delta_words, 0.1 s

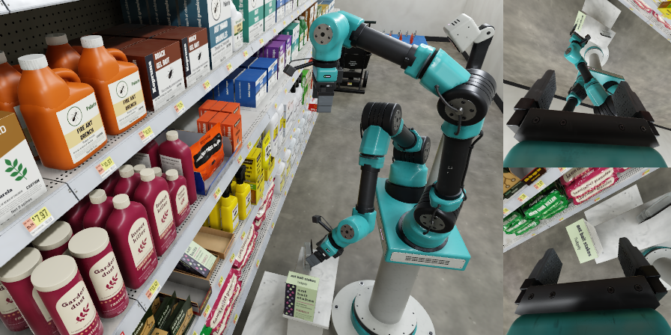R 227 962 891, -55 82 19, 51 15 85, 94. L 195 377 927, 0 100 0, 4 0 100, 94. Camera 1212, -1 54 84, 100 1 0

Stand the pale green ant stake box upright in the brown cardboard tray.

R right 22 down 25 near 28 tipaway 6 ccw 6 tipleft 3 L right 0
